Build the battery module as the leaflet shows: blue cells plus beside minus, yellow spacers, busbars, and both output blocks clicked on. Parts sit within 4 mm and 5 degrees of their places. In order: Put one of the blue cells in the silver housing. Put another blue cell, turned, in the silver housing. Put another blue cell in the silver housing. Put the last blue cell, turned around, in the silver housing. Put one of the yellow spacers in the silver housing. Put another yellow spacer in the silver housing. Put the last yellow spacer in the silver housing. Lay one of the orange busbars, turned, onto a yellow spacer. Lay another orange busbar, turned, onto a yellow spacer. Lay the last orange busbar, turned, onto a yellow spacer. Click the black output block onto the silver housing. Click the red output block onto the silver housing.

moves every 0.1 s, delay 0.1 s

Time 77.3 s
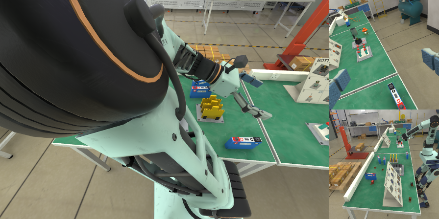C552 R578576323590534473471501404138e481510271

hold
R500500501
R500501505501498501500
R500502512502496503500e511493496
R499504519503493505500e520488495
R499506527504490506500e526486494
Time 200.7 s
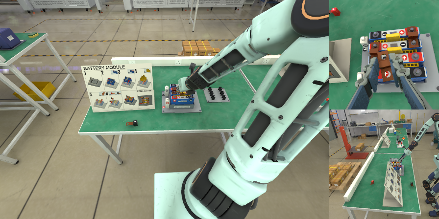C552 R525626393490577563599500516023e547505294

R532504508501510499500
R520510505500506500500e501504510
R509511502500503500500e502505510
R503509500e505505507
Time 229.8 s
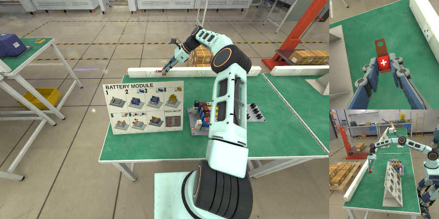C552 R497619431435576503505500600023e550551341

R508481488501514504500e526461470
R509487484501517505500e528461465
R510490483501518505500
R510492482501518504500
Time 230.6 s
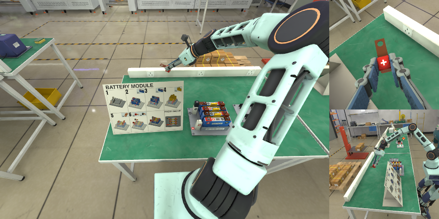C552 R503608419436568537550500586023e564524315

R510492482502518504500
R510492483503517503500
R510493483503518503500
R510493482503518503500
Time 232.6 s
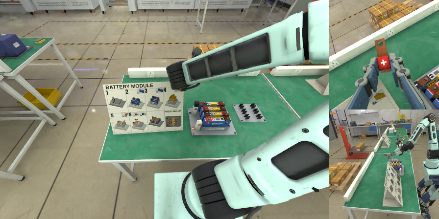C552 R526591379530555578593500463023e560504276

R509492482496519502500
R509493482496519502500
R508493482496519503500
R508492482496519503500
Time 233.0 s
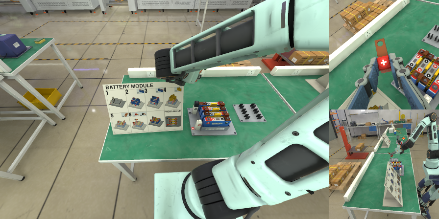C552 R531588370551561561577500436023e551501275

R509492482496519504500
R509492482497519504500
R510492481498519504500
R509492481498519503500
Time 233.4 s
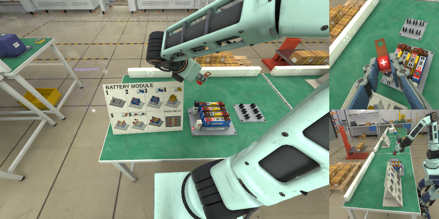C552 R535584362562567541556500417023e546500275

R509493481498519504500
R509493482498519504500
R511492482498519504500
R509494482498518504500
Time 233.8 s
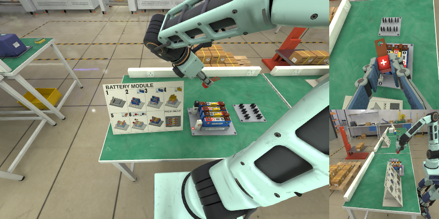C552 R539581354566572521530500405023e543499274

R508497482499517504500
R507504486500514503500e489498496
R506513490500510502500e482497496
R503522494500506501500e477497499
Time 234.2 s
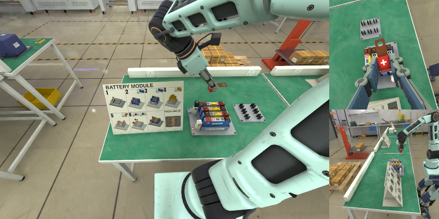C552 R543581347565576504507500400023e538498273

R501527498e486499506
R500531500e508504519
R500537502500500501500e520508529
R500539502e520510533
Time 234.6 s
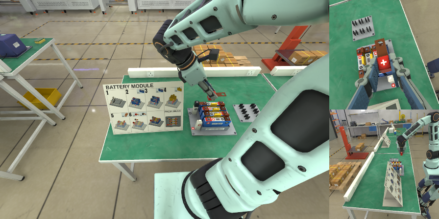C552 R544594346565576502503500400023e539500280

R499538501e518512533
R499538500e516513533
R500539501e514515533
R500538501e512516532
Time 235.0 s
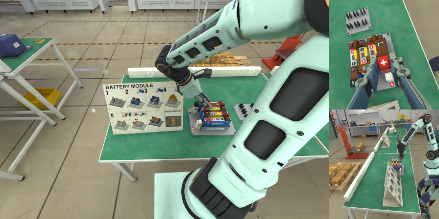C552 R544609346565576501502499400023e545504292

R500537500e510518532
R499536500e507518531
R499532500e505518527
R500525500
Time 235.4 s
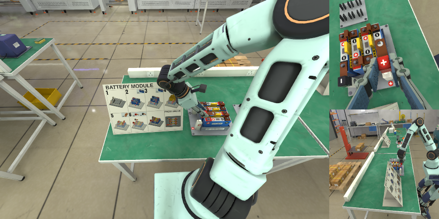C552 R543628346565576501502499400023e550514310

R500517500
R500509500
R500503500
hold
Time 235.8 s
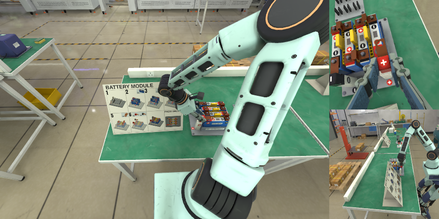C552 R543634345564577501503499400023e550517313

R500500500
hold
R500501501501500499500
R499502502
R499504503
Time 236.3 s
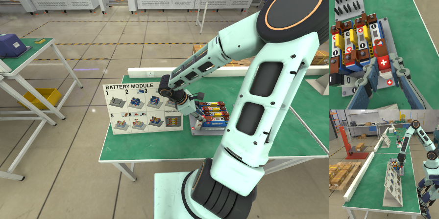C552 R543634346565576502503500400023e550517314

R499504503
R499504503
R499505503
R500505502
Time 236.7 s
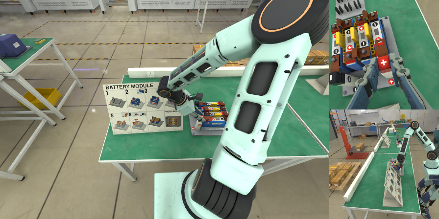C552 R543636347565576502503500400023e550519316

R500504502501500500500
R499504501
R499505500
R500506500
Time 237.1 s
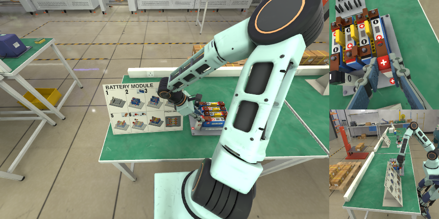C552 R543638348565576502503501400023e550520318

R500506500
R500506500
R499505500
R499506500
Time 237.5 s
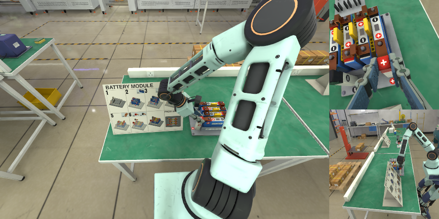C552 R543640348565576502503501400023e550522320

R499508500
R499510499e502508507
R499511499
R500500501500500500500
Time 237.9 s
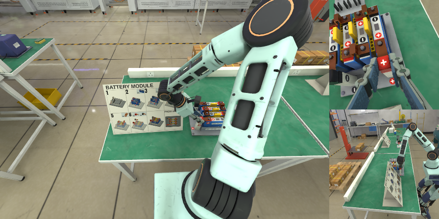C551 R543641349566575502503501400023e550523321

R499500500500500501500
hold
hold
hold
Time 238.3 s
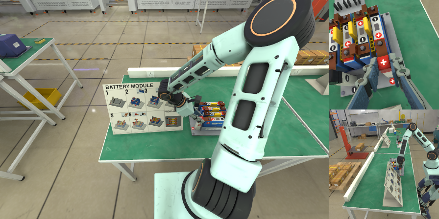C552 R543641348565576502503500400023e550522320

hold
R499498499
R499496499
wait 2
R500499499500500500500
hold
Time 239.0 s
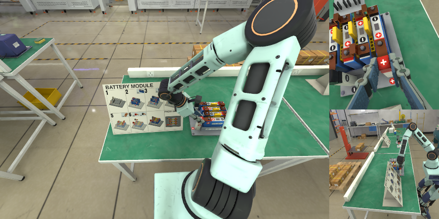C552 R543641348565576502503500400023e550522319

hold
hold
R500500500
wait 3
R500499500500500500510
R499498499
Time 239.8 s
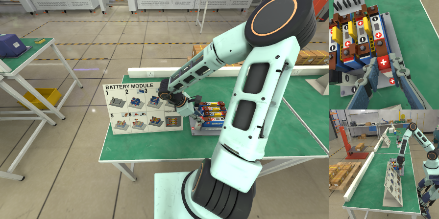C552 R543641348565576502503500400023e550522320

R499496498501501500500
hold
R500499500
R500499501
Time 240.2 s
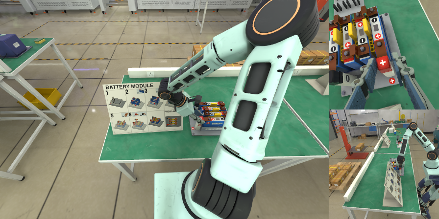C552 R543640348565576502502501400033e550521319

R500497501
R500494500
R500490499
R501482500
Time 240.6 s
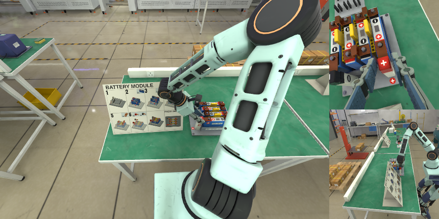C552 R543638348565576502502501400033e550520318

R503474502
R508468504e502483474
R515465508e504483471
R523464513e503483469
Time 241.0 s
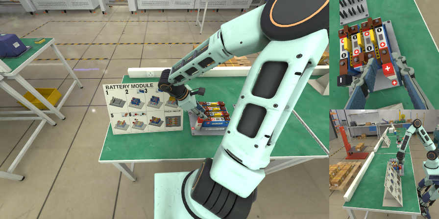C552 R546626349565576502502501400033e550511305

R527466515500500499540e502486471
R527469515500500499540
R524474513499500499540
R517482509500500499540
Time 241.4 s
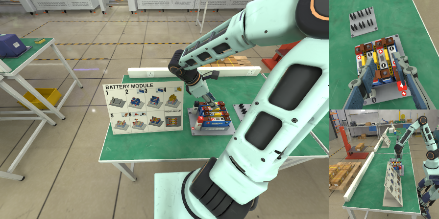C552 R557611356565576502502501400052e550506294

R510489506500500499540
R504495503500500500540
R501499501500500500540
R500500500501500499537
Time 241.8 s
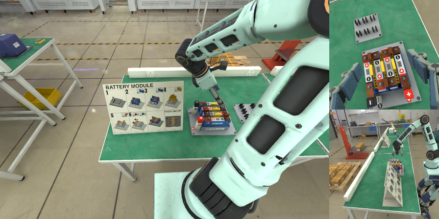C552 R561607358565576501502500400108e550505292

hold
R500500500500500500500
hold
hold
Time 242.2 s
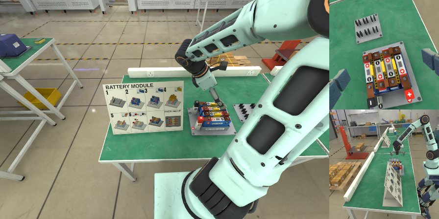C552 R561607358565576502502501400138e550505292

hold
hold
hold
hold
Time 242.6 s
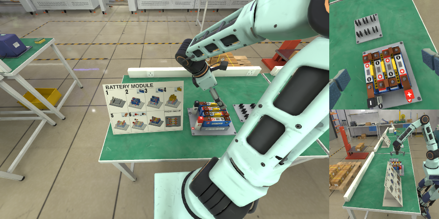C552 R561607358565576502502501400138e550505292

hold
hold
hold
hold
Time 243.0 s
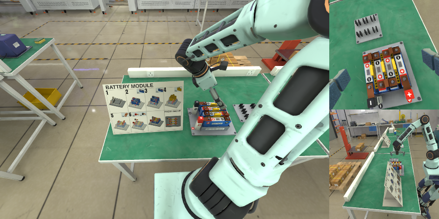C552 R561607358565576502502501400138e550505292

done
